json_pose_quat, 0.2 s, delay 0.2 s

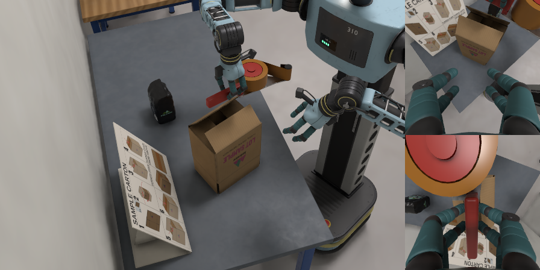R 450 -161 1165, 1 0 -100, 17 98 0, 15, tips 18 -17 130, 19 15 131, -19 15 130, -19 -17 130. L 433 86 1178, 21 -53 -82, -93 -37 0, 50, tips 19 33 131, 19 -33 131, -19 -33 131, -19 33 131. Base. Camera 1152 582 2192, -39 -51 -77, -74 67 -7
{"right": {"position": [0.450, -0.161, 1.165], "rotation": [0.003, 0.087, 0.996, 0.000], "gripper": 0.015, "thumb": [0.018, -0.017, 0.130], "index": [0.019, 0.015, 0.131], "middle": [-0.019, 0.015, 0.130], "ring": [-0.019, -0.017, 0.130]}, "left": {"position": [0.433, 0.086, 1.178], "rotation": [0.167, 0.789, -0.537, 0.248], "gripper": 0.050, "thumb": [0.019, 0.033, 0.131], "index": [0.019, -0.033, 0.131], "middle": [-0.019, -0.033, 0.131], "ring": [-0.019, 0.033, 0.131]}, "base": [0.000, 0.000, 0.000]}

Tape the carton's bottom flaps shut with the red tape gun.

{"right": {"position": [0.450, -0.160, 1.166], "rotation": [-0.003, 0.087, 0.996, -0.002], "gripper": 0.001, "thumb": [0.019, 0.007, 0.118], "index": [0.019, -0.022, 0.106], "middle": [-0.019, -0.021, 0.107], "ring": [-0.019, 0.019, 0.109]}, "left": {"rotation": [0.168, 0.789, -0.537, 0.248], "thumb": [0.019, 0.033, 0.132], "index": [0.019, -0.033, 0.132]}, "base": [-0.025, -0.076, 0.041]}
